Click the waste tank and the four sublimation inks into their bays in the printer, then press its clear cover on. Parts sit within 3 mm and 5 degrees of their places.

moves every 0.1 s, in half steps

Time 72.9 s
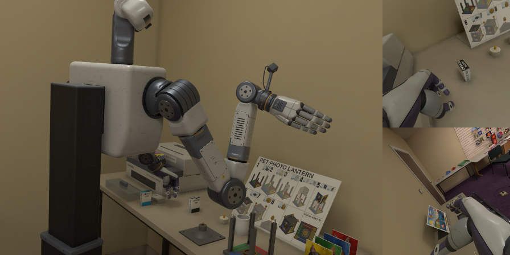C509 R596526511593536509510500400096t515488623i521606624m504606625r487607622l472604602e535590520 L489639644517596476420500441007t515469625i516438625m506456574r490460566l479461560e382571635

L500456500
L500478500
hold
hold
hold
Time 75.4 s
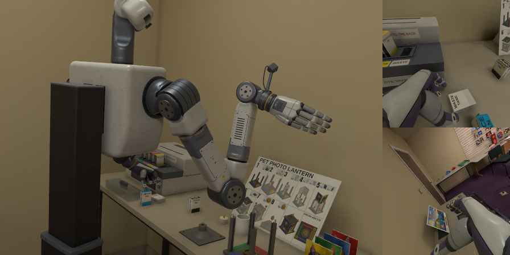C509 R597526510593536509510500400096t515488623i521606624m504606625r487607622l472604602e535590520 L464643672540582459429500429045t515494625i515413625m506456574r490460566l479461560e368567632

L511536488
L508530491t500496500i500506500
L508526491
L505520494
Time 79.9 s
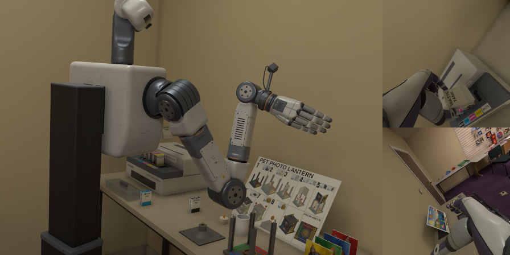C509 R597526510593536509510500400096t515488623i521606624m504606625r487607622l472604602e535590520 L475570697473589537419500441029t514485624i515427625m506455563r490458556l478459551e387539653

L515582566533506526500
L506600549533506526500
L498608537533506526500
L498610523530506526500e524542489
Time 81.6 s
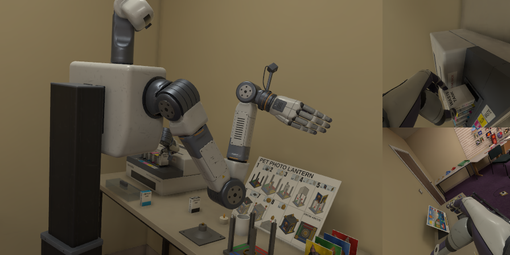C509 R596526510593536509510500400096t515488623i521606624m504606625r487607622l472604602e535590520 L476608711453557568416497445029t514485624i515427625m506455563r490458556l478459551e400555649

L501514499
L500512500
L500512500
L500514500
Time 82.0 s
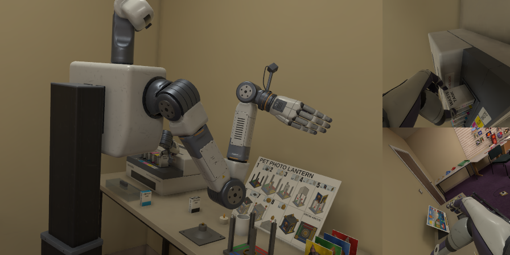C509 R596526510593536509510500400096t515488623i521606624m504606625r487607622l472604602e535590520 L476610711453556568417497445029t514485624i515427625m506455563r490458556l478459551e401556648

L500514500
L500514500
L500512500
L500510500
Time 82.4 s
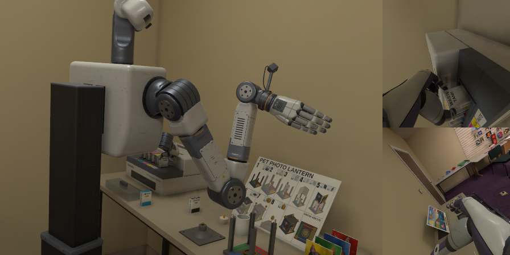C509 R597526510593536509510500400096t515488623i521606624m504606625r487607622l472604602e535590520 L476613711453556568417497445029t514485624i515427625m506455563r490458556l478459551e402558648

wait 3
Lt502489499i502512498r500499500
Lt501497500i501503500r500499500
Lt500501500i500499500r500501500
Lt500503500i500497500r500501500
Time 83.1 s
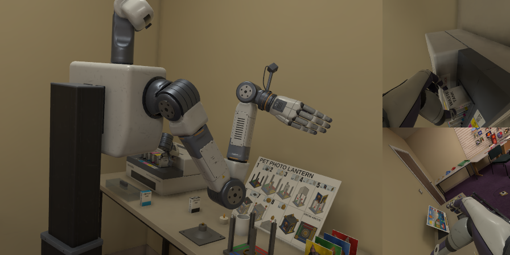C509 R596526510593536509510500400096t515488623i521606624m504606625r487607622l472604602e535590520 L476613711453556568417497445030t514486624i515426626m506455563r490457556l478459551e402558647

Lt500505500i500494500m500500501
Lt501509500i500489500m500501505r500501502l500501501
Lt501505500i500491500m500502507r500501506l501502505
L500498500t501501500i500495500m500502508r500501505l500501504
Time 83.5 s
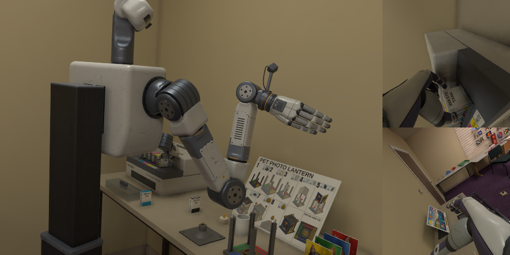C509 R596526511593536509510500400096t515488623i521606624m504606625r487607622l472604602e535590520 L476614711453556568417497445042t514493624i515416626m506456567r491459558l478460552e402558647

Lm500500506l501501506
L500496500i501501500m500499504r499500505
L500492500501498499500m500499503l501501504
L500476503500494492500i500501500l500500502
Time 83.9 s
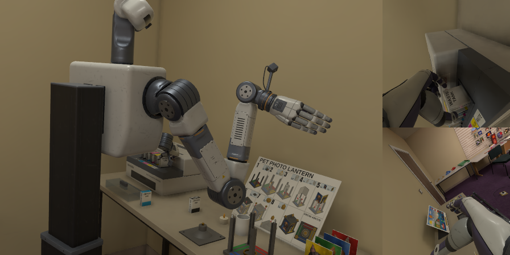C509 R596526510593536509510500400096t515488623i521606624m504606625r487607622l472604602e535590520 L476613711453556568417497445040t515491624i515415626m506456573r490460564l479461558e402558647

L500462503498488484500
L499460504495482476500r500500501
L497470503495478470500
L496478504495476468500e493496502
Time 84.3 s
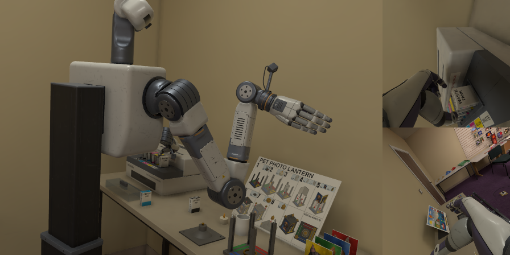C509 R596526510593536509510500400096t515488623i521606624m504606625r487607622l472604602e535590520 L476607711455564562423507436040t515491624i515416626m506456574r490460566l479461559e400557648

L497480506495476468500
L497480506495476468500
L497480503493476466500
L497480503495476465500
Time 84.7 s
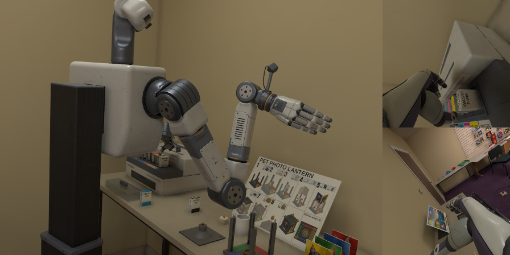C509 R597526510593536509510500400096t515488623i521606624m504606625r487607622l472604602e535590520 L475604712461576552437520425040t515491624i515416626m506456574r490460566l479461559e399557648

L496478504496476466500
L495480506495476468500
L495480506495476468500
L495482506493476466500
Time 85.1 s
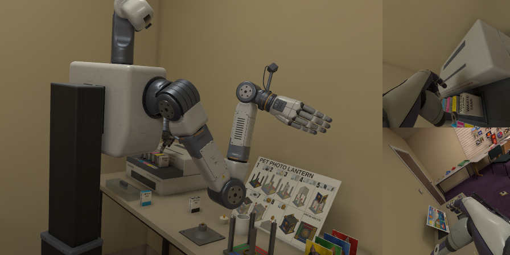C509 R596526510593536509510500400096t515488623i521606624m504606625r487607622l472604602e535590520 L475600712472585544456529415040t515491624i515416626m506456574r490460566l479461559e397558647

L492484503495476468500
L489490503495474468500
L490500502495476468500
L490510502495476468500e490510493
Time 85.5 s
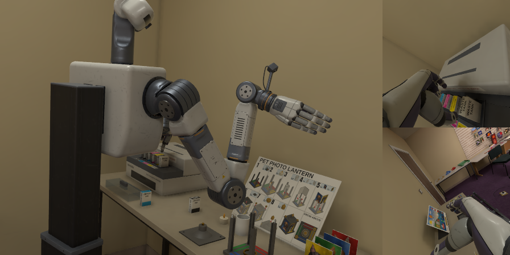C509 R596526510593536509510500400096t515488623i521606624m504606625r487607622l472604602e535590520 L474598713485592537478533408040t515491624i515416626m506456574r490460566l479461559e396559646

L493514499495478468500e490510493
L493516499495478470500
L496516499495480473500
L497512500497482477500
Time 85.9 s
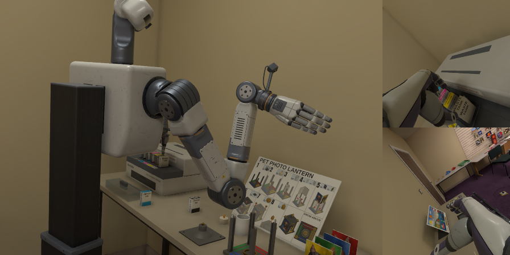C509 R596526510593536509510500400096t515488623i521606624m504606625r487607622l472604602e535590520 L473601712499595533498532405040t515491624i515416626m506456574r490460566l479461559e394562645

L499510499498486482500
L499506499498492490500
hold
hold
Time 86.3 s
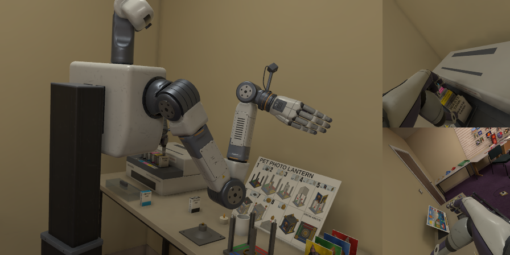C509 R596526510593536509510500400096t515488623i521606624m504606625r487607622l472604602e535590520 L473602712504595531507531405040t515491624i515416626m506456574r490460566l479461559e394563644

L500500500500500500500t501499500i500499500
Lt518490501i501490499m500500508r500500502
Lt545467493i504467491m498486535r500499520l501503506
Lt554444476i507450479m497441550r496469550l496490532
Lt536429459i509453473m498398524r491417543l487454544
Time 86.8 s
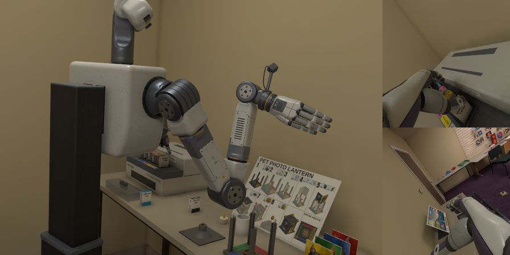C509 R596526510593536509510500400096t515488623i521606624m504606625r487607622l472604602e535590520 L473602712504595531507531405035t557464619i518385618m504443610r490458589l480463569e394563644

Lt499432454i508473481m500408497r493399511l479420522
Lt484456469i505490490r496423482l483430499
Lt486479485m501486489l491464486
Lt494498500i497511511m500508505r500494495l499492493
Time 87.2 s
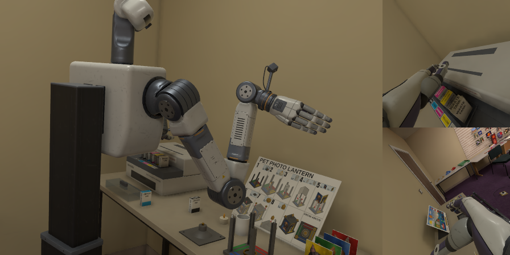C509 R596526510593536509510500400096t515488623i521606624m504606625r487607622l472604602e535590520 L473602712504595531507531405028t559398575i526358599m504352608r482357600l459385592e394563644

Lt497515510i491542527m499548518r501523515l501509506
Lt489530514i491575528m500591499r505575517l508540513
Lt478542508i495578515m502588466r507598481l516571491
Lt468544496i499551502m503556449r507576453l516565464
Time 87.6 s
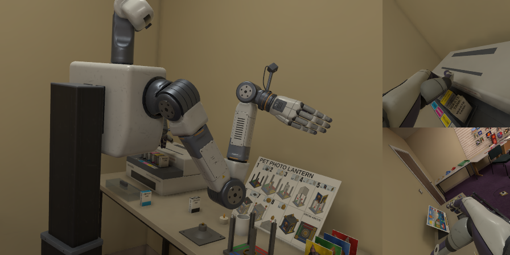C509 R596526510593536509510500400096t515488623i521606624m504606625r487607622l472604602e535590520 L473602712504595531507531405000t546423588i516425629m504439611r487428616l460428604e394563644

Lt477530494l518534460
Lt487515494l508506477
Lt495504498i500504499r500501493l501501492
L500504500t498502499i500504499r500500495l501500495
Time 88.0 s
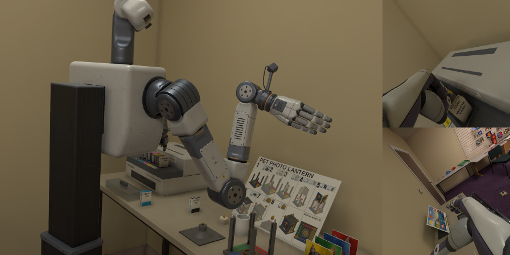C509 R596526510593536509510500400096t515488623i521606624m504606625r487607622l472604602e535590520 L473602712504595531507531405000t524453581i516447626m506457574r490460570l478461563e394563644

L501524501t498502499l500500496
L501544501i501503499
L501552499t498502500i500503499
L500548497
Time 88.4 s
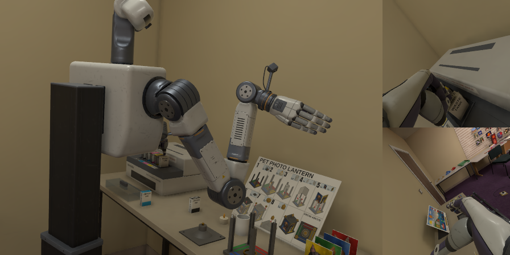C509 R596526510593536509510500400096t515488623i521606624m504606625r487607622l472604602e535590520 L473609712504595531507531405000t522455580i517451625m506457574r490460566l478461560e395566642

L500548497i500501500
L498552496
L497554494
L497562494i501504499e503512494
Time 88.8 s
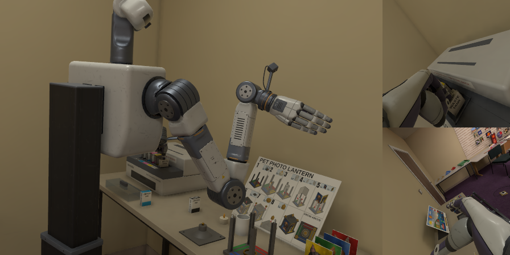C509 R596526509593536509510500400096t515488623i521606624m504606625r487607622l472604602e535590520 L473614711505594533507532406000t521456581i517450625m506457574r490460566l478461560e396568641

L499544501e503506497
L499542499
Li500504499
hold
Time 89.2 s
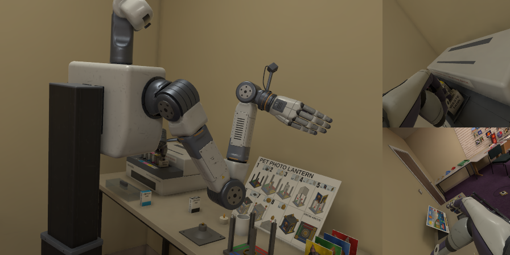C509 R596526509593536509510500400096t515488623i521606624m504606625r487607622l472604602e535590520 L473615711506594534507534406000t521456581i517449625m506457574r490460566l478461560e396568641

Li501505498
L497520503i501506498
L499484507i501507498
L493456516i501509497
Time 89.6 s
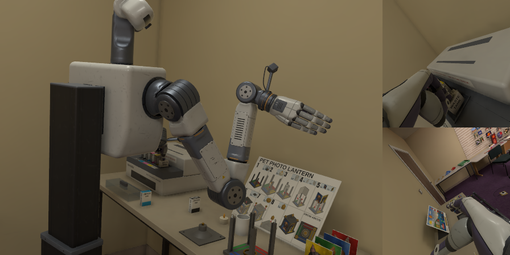C509 R597526510593536509510500400096t515488623i521606624m504606625r487607622l472604602e535590520 L473613712504595532507531405000t521456581i517453624m506457574r490460566l478461560e395568641

L488434524
L474444530i500499500
L463470542e481474512
L466502542
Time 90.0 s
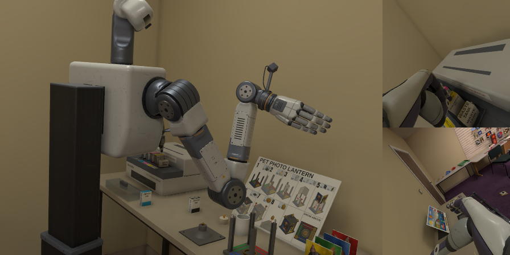C509 R596526510593536509510500400096t515488623i521606624m504606625r487607622l472604602e535590520 L468604719504595532507531405000t521457581i518455623m506457574r490460566l478461560e392563644

L480522533i499496501
L495536514
L497540503
L498542496i500498501
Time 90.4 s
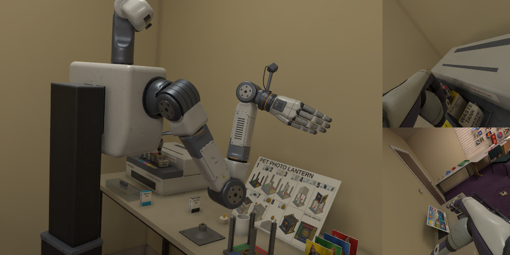C509 R597526510593536509510500400096t515488623i521606624m504606625r487607622l472604602e535590520 L466610722505595532507531405000t521457581i518454624m506457574r490460566l478461560e392563643

L498550493i500499500
L500552494i500498501
L498562496
L499554499i500501500
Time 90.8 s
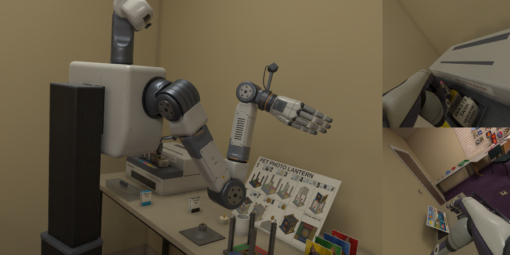C509 R596526509593536509510500400096t515488623i521606624m504606625r487607622l472604602e535590520 L467615721506594533507533406000t521456581i517450625m506457574r490460566l478461560e393566642

Li500503499
Li500504499
hold
hold
